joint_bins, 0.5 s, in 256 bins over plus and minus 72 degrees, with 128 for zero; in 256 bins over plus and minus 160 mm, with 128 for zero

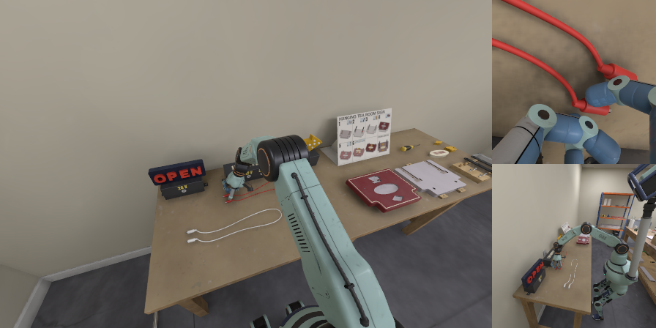R joints -1 52 73 26 50 -111, 587 100 1, -3 34 -94, -9 94 34, 28, tips 0 27 99, 17 10 132, -17 10 132. Torso joints 273. Base. Camera 52 184 709, 70 -23 -67, -31 -95 0

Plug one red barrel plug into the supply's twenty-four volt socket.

128 129 128 128 128 128 46 128 129 128 125 127 128 131 126 129 128 128 128 128
